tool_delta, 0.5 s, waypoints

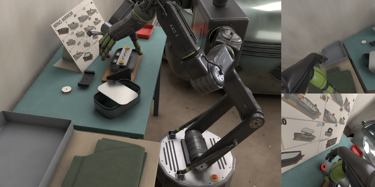R -190 931 1529, 1 100 0, -14 0 99, 37, tips 15 21 124, 24 73 126, 6 73 125, -10 41 66, -22 39 59. L -57 518 843, 0 100 0, 100 0 8, 96, tips 15 12 123, 21 -106 124, 4 -106 125, -13 -107 122, -28 -104 102. Base. Camera 1791, 1 63 77, 100 -1 0

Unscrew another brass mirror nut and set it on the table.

R491498424500500524501t499500500i500500500m500500500r500500501l501501500 L500500500500500500500 B500500500
